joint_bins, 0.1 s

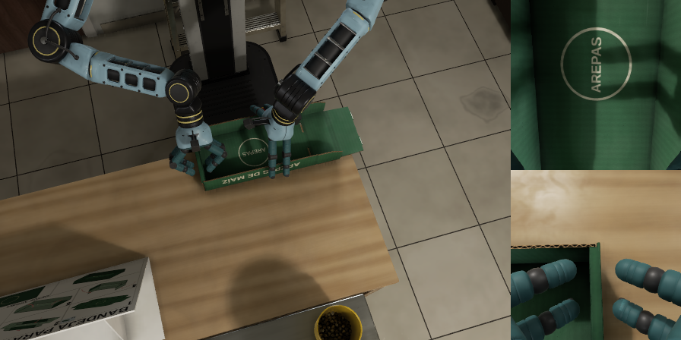R joints 52 43 -73 108 -156 73 -21, 561 -165 56, 64 -5 -77, -4 -100 3, 27, tips 19 -21 109, 19 22 109, -19 21 109, -19 -21 109. L joints 86 19 -106 76 -80 60 -128, 521 15 46, 0 -25 -97, -100 2 0, 112, tips 18 94 113, 19 -94 113, -19 -95 112, -19 94 113. Torso joints 689. Base. Camera 997 -146 1165, -34 9 -93, 26 96 0

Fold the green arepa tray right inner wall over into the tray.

131 129 130 130 135 131 125 74 128 128 128 128 128 128 128 128 128 128 128 128 130 130 129 131 129 130 129 255 128 128 128 128 128 128 128 128 128 128 128 128 128 128 128 128
